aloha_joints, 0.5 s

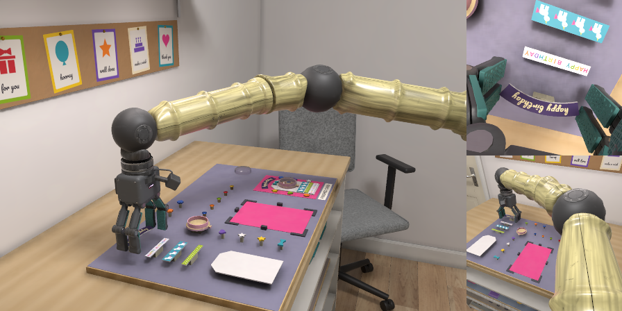R joints 101 -9 76 51 108 85 -122, 861 276 50, 0 0 -100, 2 100 0, 95. Torso joints 540. Camera 395 978 498, 33 -89 -31, -94 -35 -1
[1.759, -0.151, 1.322, 0.884, 1.891, 1.479, -2.129, 0.85, 0.540]

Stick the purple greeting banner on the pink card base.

[1.853, 0.082, 1.307, 1.285, 1.912, 1.428, -1.984, 0.83, 0.540]
